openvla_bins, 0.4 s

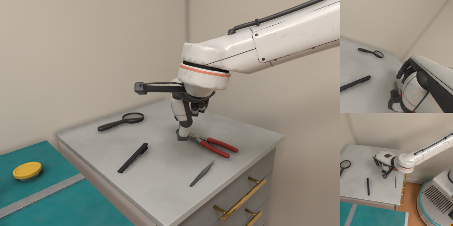R 26 37 673, -3 78 63, -5 -63 78, 26, tips 23 31 158, 24 95 157, 9 62 105, -14 57 94, -30 56 84. Camera 364, -4 -93 -37

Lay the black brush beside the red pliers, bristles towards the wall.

99 131 124 133 92 67 37 128 127 129 128 127 128 128 128 128 128 128 127 128 128 128
